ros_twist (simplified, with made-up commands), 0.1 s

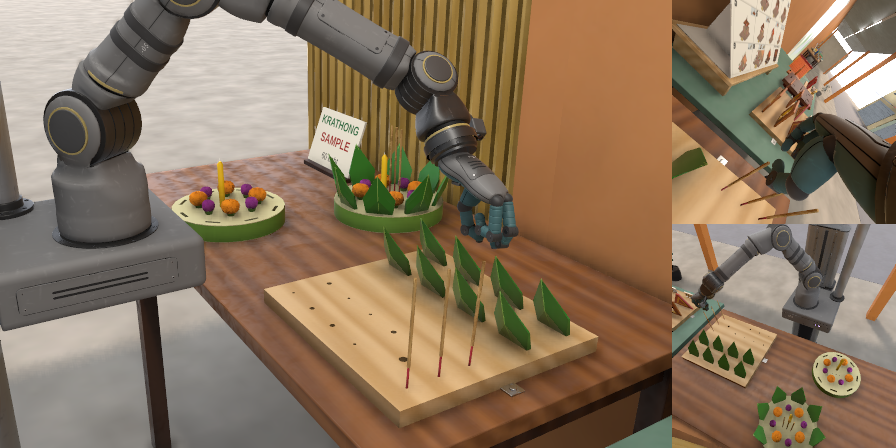R 413 -422 168, -1 -8 -100, -2 -100 8, 7, tips 15 26 90, 15 53 92, 5 37 62. Base. Camera -148 -1013 507, 48 80 -36, 86 -51 0

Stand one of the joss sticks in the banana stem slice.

twist: {linear: {x: 0.001, y: 0.000, z: -0.024}, angular: {x: 0.04, y: -0.06, z: 0.07}}
gripper: {position: 0.007}
thumb: {thumb_x: 0.000, thumb_y: 0.000, thumb_z: 0.000}
index: {index_x: 0.000, index_y: 0.000, index_z: 0.000}
middle: {middle_x: 0.000, middle_y: 0.000, middle_z: 0.000}
cmd_vel: {linear: {x: 0.000, y: 0.000}, angular: {z: 0.00}}
